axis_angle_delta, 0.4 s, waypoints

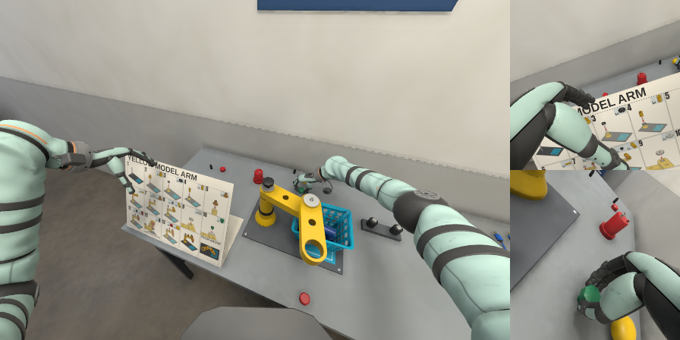R 612 -194 27, 0 0 -100, 50 87 0, 19, tips 14 25 104, 20 56 104, 5 58 104. L 419 309 309, -3 -42 -91, -100 9 0, 81, tips 13 10 103, 18 -89 104, 3 -90 105. Base. Head 2 40. Camera 115 3 633, 72 2 -70, 3 -100 0

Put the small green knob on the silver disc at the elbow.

right position: -0.7 0.2 6.8; rotation: -0.07 -0.04 1.00 2.0; gripper: 0.4; thumb: 0.2 2.5 -1.0; index: -0.1 -1.2 -0.4; middle: 0.0 -1.5 -0.6
left position: 0.0 0.0 0.0; index: 0.0 0.0 0.0
base: 0.0 0.0 0.0
